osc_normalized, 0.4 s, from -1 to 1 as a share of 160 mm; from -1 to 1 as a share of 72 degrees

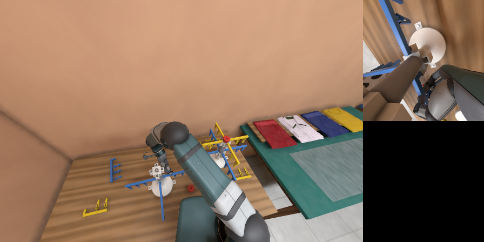R 267 272 151, -68 -74 -5, 7 0 -100, 4, tips 18 33 107, 18 57 108, 7 45 63. Base. Head 8 46. Camera 19 184 882, 68 9 -72, 13 -99 0

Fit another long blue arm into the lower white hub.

[0.010, -0.005, -0.072, 0.000, 0.001, -0.008, 1.00, 0.000, -0.014, 0.004, 0.002, 0.007, 0.002, 0.000, 0.000, 0.000, 0.000, 0.000, 0.000, 0.000, 0.000]
